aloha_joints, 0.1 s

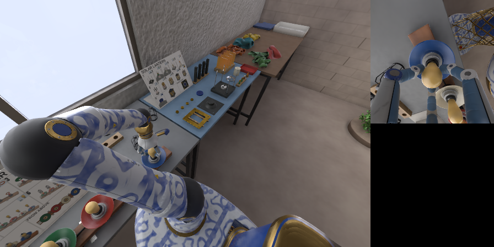R joints -45 38 -76 136 54 48 166, 352 -104 948, 0 -1 -100, -55 84 -1, 36, tips 0 -26 146, 22 13 145, -24 12 146. Torso joints 581. Base. Camera -11 90 1602, 40 -51 -76, -78 -62 0
[-0.789, 0.671, -1.333, 2.378, 0.949, 0.833, 2.900, 0.25, 0.000, -0.026, 0.146, 0.022, 0.013, 0.145, -0.024, 0.012, 0.146, 0.581, 0.000, 0.000, 0.000]

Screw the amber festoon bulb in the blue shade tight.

[-0.805, 0.686, -1.358, 2.376, 0.956, 0.854, 2.894, 0.15, 0.000, -0.024, 0.145, 0.019, 0.011, 0.144, -0.021, 0.010, 0.145, 0.581, 0.000, 0.000, 0.000]
